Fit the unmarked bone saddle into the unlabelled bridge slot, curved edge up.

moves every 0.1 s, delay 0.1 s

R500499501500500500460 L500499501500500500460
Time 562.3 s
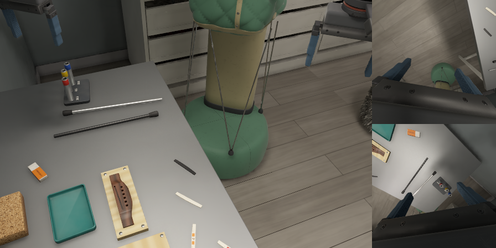C543 R411606436500600500406500533110e365569553 L583603400500600500406500533110e695566458

R502499500499501500460 L496500499500499500460
R506501497497502499460 L490503497500497500460
R512504493495505498479 L478507491500494500460
R518507488492507497500 L466513485500491500469
R522508485490509497500 L457517481500488500500
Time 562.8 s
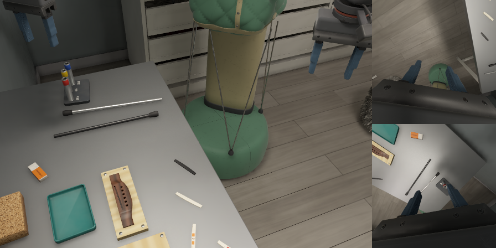C543 R416608433502600493408505539062e365570552 L575606396500600501403500525049e688566451

R524510484489510496500 L454519480499486500500e455497469
R526509483489510496500 L454519480499486500500e454496471
R527508483488510495500 L453520480499485500500
R527508483488510495500 L453521480499484501500
R527509484488510494500e503509489 L453522479499483501500
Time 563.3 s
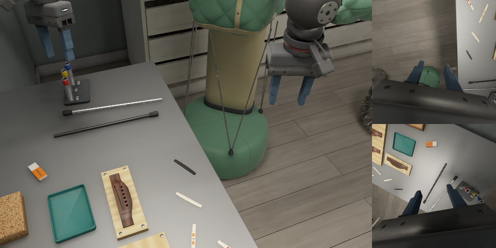C543 R427613424506597475416518551062e365573549 L553616386501600500400501502049e671564441

R527509483489510493500e503508489 L454523479500483500500
R526508483489510493500 L455523480500482500500
R526508483489509493500 L456525480499480501500
R527508484489509493500 L457526480499479501500
R527507484489509492500 L458528481499477500500e447512484
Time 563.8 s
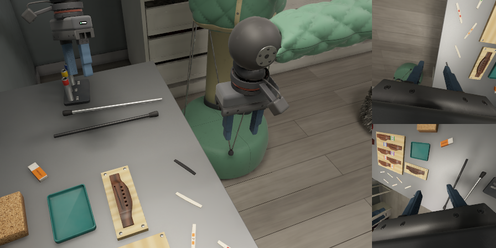C543 R442618414511588454431540560062e366578545 L527631374500600501406501466049e642568428

R527508483489509492500 L458530481499475500500e446512486
R527508483489508491500 L462533482499472501500
R527508483490508491500 L467534484499470501500
R526507484490508491500 L474534488499471501500
R524506486491507492500e506515485 L482531492499474500500
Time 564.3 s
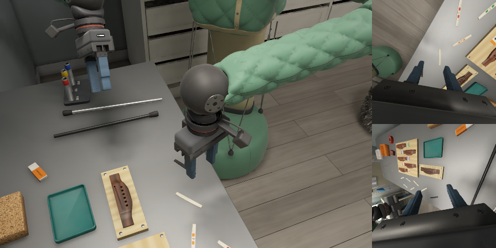C543 R455623404515576437448561561062e369586538 L508649365500600501434501425049e620575422

R518503490493505494500 L492524496499482500500
R513501494495503496500 L497517499
R507500497 L500508500
L500503501
hold
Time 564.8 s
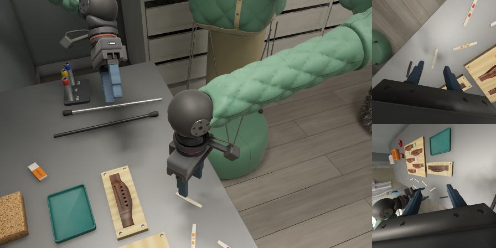C543 R460625401517570431456568558062e370588536 L505657364500600500446500416049e617579422

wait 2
R502498501
hold
R503497502 L502497501
R503497502 L503497501
R503497501
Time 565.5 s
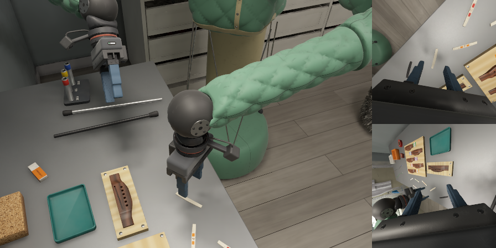C543 R460625401517570431455568558062e370588536 L505657364500600500446500416049e617579422

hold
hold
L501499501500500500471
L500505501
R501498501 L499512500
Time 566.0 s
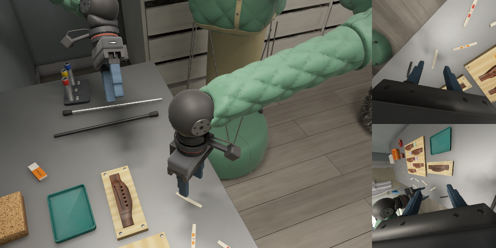C543 R461625401517570431455568558062e370588536 L505658364500600500446500416042e617579422

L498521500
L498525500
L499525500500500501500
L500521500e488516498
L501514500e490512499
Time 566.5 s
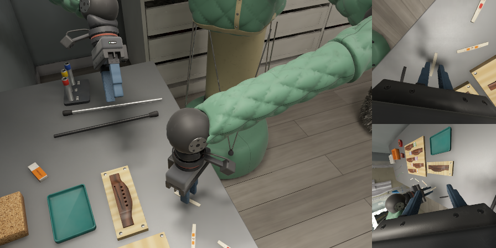C543 R461625401517570431455568558062e370588536 L504670363500600500446500416020e615586421

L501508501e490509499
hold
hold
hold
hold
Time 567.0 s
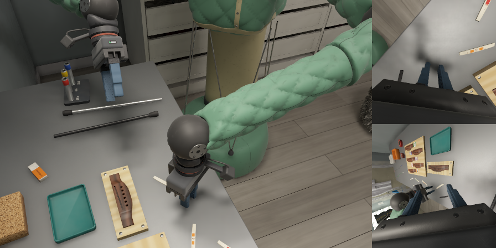C543 R461625401517570431455568558062e370588536 L504672363500600500446500416020e614586421

L500493502
L498485504500499500529
L490475510
L480472518500498500500
L473479524
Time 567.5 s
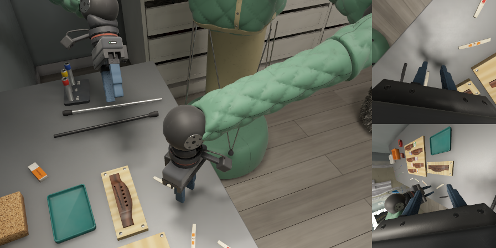C543 R461625401517570431455568558062e370588536 L501666366500600500447500415043e614584421

L472490526500498500500
L479498519
L488499511
L495499506
hold
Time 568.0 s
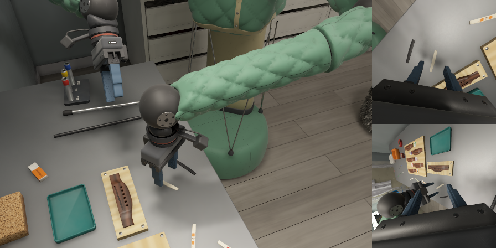C543 R461625401517570431455568558062e370588535 L490662375500600500449500414050e606581421

hold
hold
hold
hold
L501503501500500500471
L501509501
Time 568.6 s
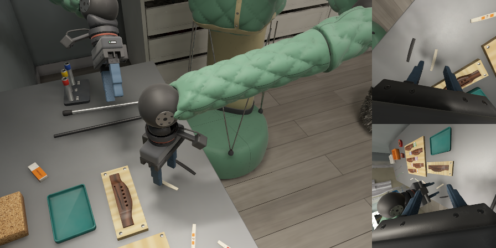C543 R461625401517570431455568558062e370588536 L490662376500600500449500414050e606581421

L501515501
L501518500
L501515500
L501510501
L501506501e491507500
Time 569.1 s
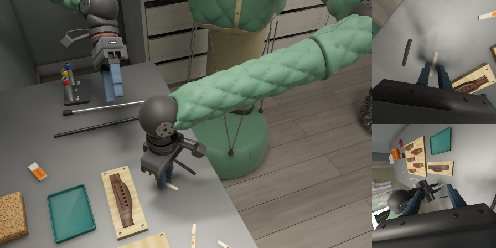C543 R461625401517570431455568558062e370588535 L489670376500600500449500414021e605585421

L501504501
hold
hold
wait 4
L501499500500501500479
hold
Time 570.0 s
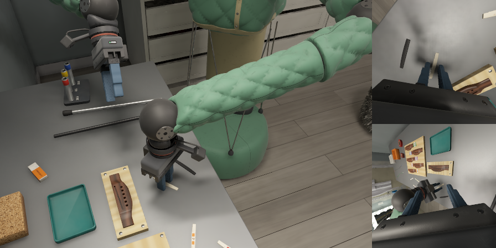C543 R461625401517570431455568558062e370588535 L489672376500600500449500414020e605585421

hold
L502499501
hold
hold
L501499501
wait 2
R505501499499501499462 L501491501
R510505497498502498500 L501483501501501501500
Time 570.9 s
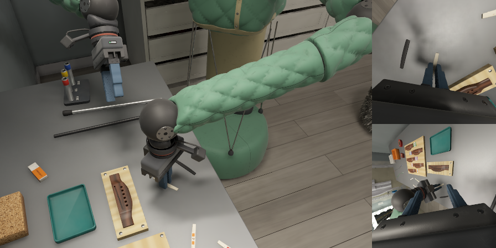C543 R461625401517570431456568558062e370589535 L490672376500600500448500415007e605585421

R517510494496503496500 L500474501505510502500
R523514491494505495500 L499469501510519503500
R526517488493506493500 L498468500512525505500
R528519486492506492500 L497469500513527507500
R526518485491507491500 L496474499513527508500
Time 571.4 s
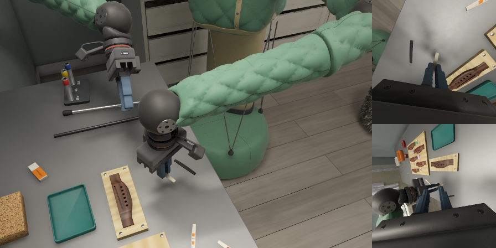C543 R471632396517562424467577555024e374599528 L489659376497599514426507433007e605585421

R526518483490507489500 L494475498513527509500
R521515482489507487500e516547486 L493481497512525510500
R518513481488507487500e517548488 L493483496511524511500
R512510481492505491500e516533487 L495489497508518508500
R508509481 L497493498506511506500
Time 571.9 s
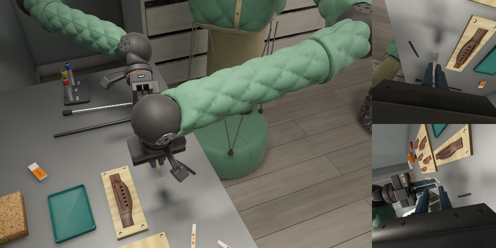C543 R480640388518546413488589544024e380617523 L485649374492593536405504470007e598589421

R505505483 L499496500503505503500
R505505485
R503504489
R502502493
hold
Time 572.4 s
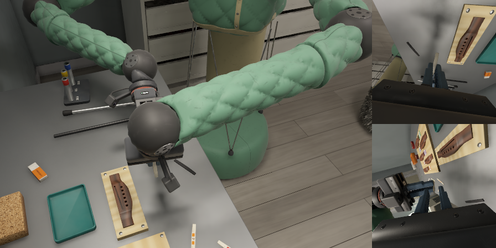C543 R483644379518543411492590542024e385622517 L484647373491590542402500480007e595591421

hold
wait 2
R501499500
hold
hold
R500499501
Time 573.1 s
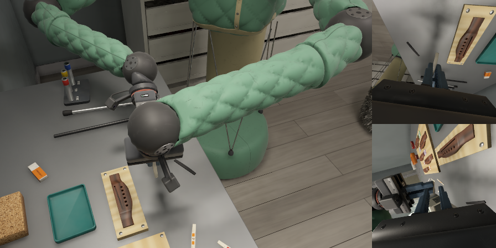C543 R483645378518543411492590542024e385622517 L484647373491590542402500480007e595591421

hold
hold
R502498501499500500476
hold
hold
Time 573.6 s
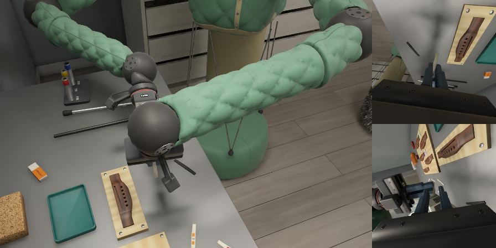C543 R483645378518542411492591541023e385623517 L484647373491590542402500480007e595591421

hold
hold
R501499501
hold
hold
L502498500500500500514
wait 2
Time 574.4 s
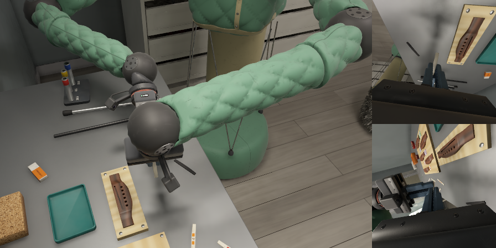C543 R483645378518542411492591541002e385623517 L484648373491590542402500480011e595591421

L501498501
R501498501499497507500
R501498501496491519500
R501498500494485532500
R502498500492481541500e500455488 L501498501499500500500
